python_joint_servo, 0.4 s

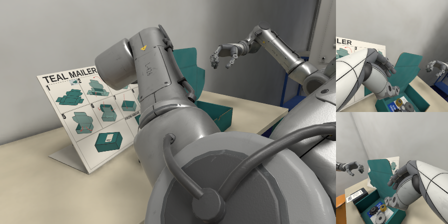R joints 21 24 22 101 86 -91 6, 602 -285 242, -16 81 -56, 90 35 25, 29, tips 15 28 134, 25 73 135, 6 73 135, -11 74 132. L joints 28 42 -26 110 86 -40 31, 628 88 252, -17 -87 -47, -93 30 -21, 34, tips 14 -25 134, 25 -75 136, 6 -75 135, -11 -76 131. Torso joints 802. Base. Camera 252 580 372, 56 -75 -36, -81 -59 -1
right.servo_j([0.367, 0.420, 0.391, 1.771, 1.508, -1.587, 0.107])
right.gripper.move(0.029)
right.move_thumb(0.015, 0.028, 0.134)
right.move_index(0.025, 0.073, 0.135)
right.move_middle(0.006, 0.073, 0.135)
right.move_ring(-0.011, 0.074, 0.132)
left.servo_j([0.483, 0.735, -0.448, 1.921, 1.496, -0.698, 0.542])
left.gripper.move(0.034)
left.move_thumb(0.014, -0.025, 0.134)
left.move_index(0.025, -0.075, 0.136)
left.move_middle(0.006, -0.075, 0.135)
left.move_ring(-0.011, -0.076, 0.131)
torso.move(0.802)
base.move(0.000, 0.000, 0.000)

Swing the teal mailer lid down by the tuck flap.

right.servo_j([0.402, 0.290, 0.432, 1.747, 1.452, -1.404, 0.402])
right.move_index(0.025, 0.074, 0.135)
left.servo_j([0.502, 0.524, -0.418, 1.806, 1.349, -0.524, 0.884])
left.gripper.move(0.022)
left.move_thumb(0.015, -0.038, 0.132)
left.move_index(0.025, -0.066, 0.134)
left.move_middle(0.006, -0.071, 0.134)
left.move_ring(-0.011, -0.075, 0.131)
